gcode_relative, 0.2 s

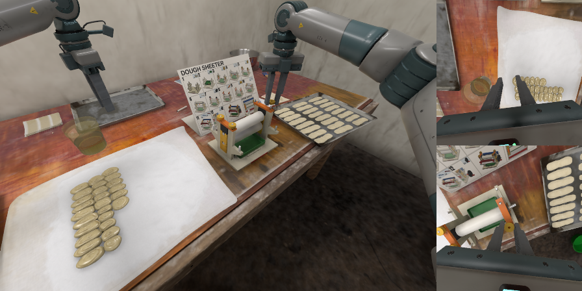R 741 -204 200, 0 0 -100, 9 -100 0, 26. L 643 362 239, 0 -1 -100, -68 -73 0, 35. Base. Head 0 42. Camera 140 1 517, 74 0 -67, 0 -100 0

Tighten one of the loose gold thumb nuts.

T1 G91 G1 X0.3 Y-0.7 Z-0.1 A0.0 B0.0 C0.0 S0.1
T2 G91 G1 X0.2 Y-0.7 Z0.4
